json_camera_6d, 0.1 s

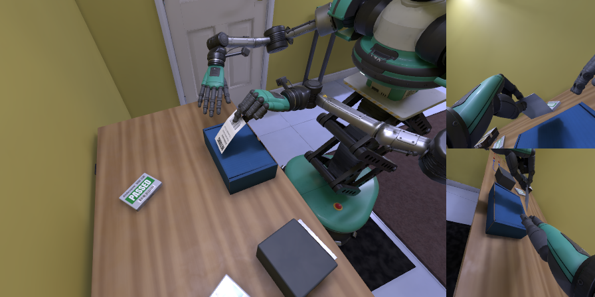R -15 -158 786, 2 80 60, -12 60 -79, 29, tips 55 104 74, 27 143 97, 5 153 102, -18 145 98, -40 123 85. L 43 -79 589, -73 64 24, 58 38 72, 0, tips 16 -41 123, 17 -52 125, 6 -45 63, -10 -43 56, -22 -42 50. Base. Camera 552, -6 -68 -73
{"right": {"position": [-0.015, -0.158, 0.786], "rotation": [0.992, 0.062, -0.109, -0.125, 0.596, -0.793], "gripper": 0.029, "thumb": [0.055, 0.104, 0.074], "index": [0.027, 0.143, 0.097], "middle": [0.005, 0.153, 0.102], "ring": [-0.018, 0.145, 0.098], "little": [-0.040, 0.123, 0.085]}, "left": {"position": [0.043, -0.079, 0.589], "rotation": [-0.370, -0.664, 0.650, 0.581, 0.381, 0.719], "gripper": 0.000, "thumb": [0.016, -0.041, 0.123], "index": [0.017, -0.052, 0.125], "middle": [0.006, -0.045, 0.063], "ring": [-0.010, -0.043, 0.056], "little": [-0.022, -0.042, 0.050]}, "base": [0.000, 0.000, 0.000]}

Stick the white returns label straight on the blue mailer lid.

{"right": {"position": [-0.016, -0.159, 0.785], "rotation": [0.992, 0.063, -0.109, -0.125, 0.595, -0.794], "gripper": 0.029, "thumb": [0.055, 0.105, 0.075], "index": [0.027, 0.142, 0.098], "middle": [0.005, 0.153, 0.102], "ring": [-0.017, 0.145, 0.097], "little": [-0.040, 0.122, 0.085]}, "left": {"position": [0.042, -0.079, 0.589], "rotation": [-0.369, -0.665, 0.650, 0.581, 0.381, 0.719], "gripper": 0.000, "thumb": [0.017, -0.046, 0.122], "index": [0.018, -0.046, 0.122], "middle": [0.006, -0.045, 0.063], "ring": [-0.010, -0.043, 0.056], "little": [-0.022, -0.042, 0.050]}, "base": [0.000, 0.000, 0.000]}
